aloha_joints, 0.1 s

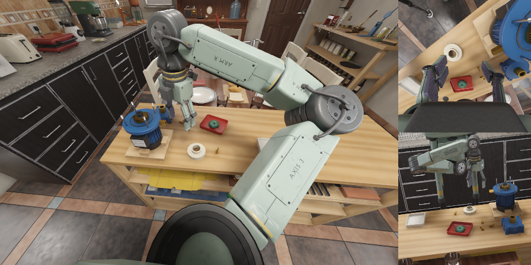R joints 47 109 -60 115 -59 106 111, 578 102 185, 0 0 -100, 55 83 0, 73. Torso joints 599. Base. Head 5 47. Camera 235 7 489, 68 6 -73, 9 -100 0
[0.823, 1.899, -1.052, 2.015, -1.033, 1.856, 1.944, 0.61, 0.599, 0.000, 0.000, 0.000, 0.087, 0.817]

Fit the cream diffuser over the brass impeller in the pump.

[0.927, 1.847, -1.139, 2.132, -1.090, 1.768, 1.644, 0.67, 0.600, 0.000, 0.000, 0.000, 0.088, 0.817]
